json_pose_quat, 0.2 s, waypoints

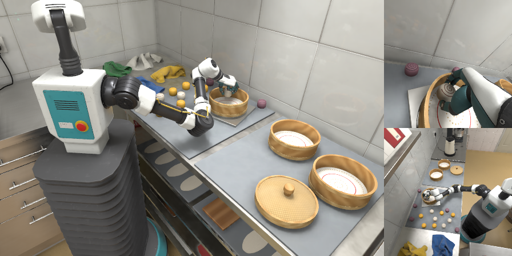R 461 -591 100, 23 -9 -97, 23 -96 14, 37, tips 15 20 124, 24 72 125, 6 72 125, -10 42 58, -22 40 53. Base. Camera -826 -479 759, 81 5 -58, 7 -100 1
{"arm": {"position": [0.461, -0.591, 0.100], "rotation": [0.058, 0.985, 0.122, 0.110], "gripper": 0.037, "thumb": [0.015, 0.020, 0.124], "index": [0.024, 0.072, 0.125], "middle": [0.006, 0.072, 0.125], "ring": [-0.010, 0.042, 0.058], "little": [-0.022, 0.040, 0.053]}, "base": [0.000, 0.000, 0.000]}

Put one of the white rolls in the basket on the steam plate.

{"arm": {"position": [0.462, -0.591, 0.079], "gripper": 0.023, "thumb": [0.016, 0.025, 0.123], "index": [0.024, 0.070, 0.125], "middle": [0.006, 0.071, 0.125], "little": [-0.021, 0.040, 0.053]}}
